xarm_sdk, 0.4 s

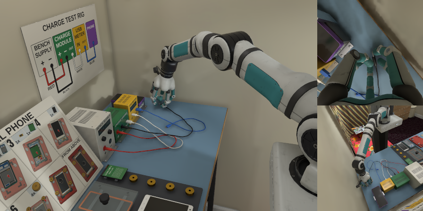R 659 -539 25, 26 -3 -97, -96 14 -26, 23, tips 0 -1 126, 24 -7 147, 17 23 146, -17 23 146, -23 -8 146. Base. Camera 272 520 647, 30 -81 -50, -94 -33 -4
arm.set_servo_cartesian([658.7, -539.2, 25.2, -164.9, 0.1, -98.0])
arm.set_gripper_position(123)
arm.move_thumb(0.0, -0.6, 126.5)
arm.move_index(23.6, -7.3, 146.6)
arm.move_middle(17.3, 22.8, 146.5)
arm.move_ring(-17.0, 23.4, 146.1)
arm.move_little(-23.4, -7.6, 146.4)
base.move(0.0, 0.0, 0.0)

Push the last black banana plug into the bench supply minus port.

arm.set_servo_cartesian([659.0, -540.0, 22.4, -164.8, 0.1, -98.0])
arm.set_gripper_position(121)
arm.move_thumb(0.0, -0.7, 126.5)
arm.move_index(24.3, -7.5, 146.3)
arm.move_middle(16.9, 23.1, 145.7)
arm.move_ring(-16.9, 23.4, 146.1)
arm.move_little(-23.2, -6.9, 145.9)
base.move(0.2, 0.0, 0.0)
